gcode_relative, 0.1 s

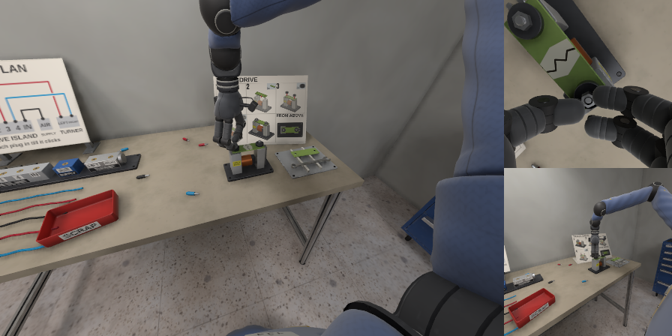R 635 -81 122, 0 0 -100, -78 63 0, 3, tips 0 -15 159, 15 13 161, -15 8 158. Base. Head -14 40. Camera 138 -25 433, 74 -18 -65, -24 -97 0

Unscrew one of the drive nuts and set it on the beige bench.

G91 G1 X-1.6 Y0.5 Z0.0 A0.0 B0.1 C10.7 S0.0
